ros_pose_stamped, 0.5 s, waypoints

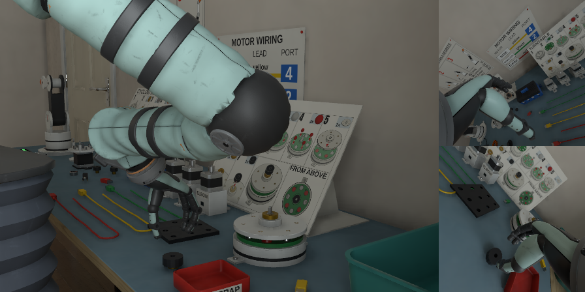R 346 -157 69, 0 0 -100, 97 -24 0, 43, tips 13 11 104, 20 67 105, 5 68 105. L 479 292 455, -1 0 -100, -100 0 1, 81, tips 13 10 103, 18 -89 104, 3 -90 105. Base. Camera -202 -724 339, 76 64 -16, 64 -76 0
right_pose: {position: {x: 0.3455, y: -0.1573, z: 0.0693}, orientation: {x: 0.787, y: 0.616, z: 0.000, w: 0.001}}
right_gripper: {position: 0.0434}
right_thumb: {thumb_x: 0.0126, thumb_y: 0.0115, thumb_z: 0.1045}
right_index: {index_x: 0.0197, index_y: 0.0672, index_z: 0.1055}
right_middle: {middle_x: 0.0054, middle_y: 0.0676, middle_z: 0.1053}
left_pose: {position: {x: 0.4790, y: 0.2920, z: 0.4547}, orientation: {x: 0.707, y: -0.707, z: -0.003, w: 0.001}}
left_gripper: {position: 0.0806}
left_thumb: {thumb_x: 0.0127, thumb_y: 0.0103, thumb_z: 0.1033}
left_index: {index_x: 0.0178, index_y: -0.0890, index_z: 0.1043}
left_middle: {middle_x: 0.0034, middle_y: -0.0895, middle_z: 0.1052}
base: {forward: 0.0000, left: 0.0000, turn_left: 0.000}

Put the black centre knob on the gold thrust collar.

right_pose: {position: {x: 0.3457, y: -0.1589, z: 0.0319}, orientation: {x: 0.787, y: 0.616, z: 0.000, w: 0.001}}
right_gripper: {position: 0.0432}
right_thumb: {thumb_x: 0.0126, thumb_y: 0.0112, thumb_z: 0.1045}
right_index: {index_x: 0.0197, index_y: 0.0668, index_z: 0.1054}
right_middle: {middle_x: 0.0056, middle_y: 0.0677, middle_z: 0.1053}
left_pose: {position: {x: 0.4787, y: 0.2922, z: 0.4549}, orientation: {x: 0.707, y: -0.707, z: -0.003, w: 0.001}}
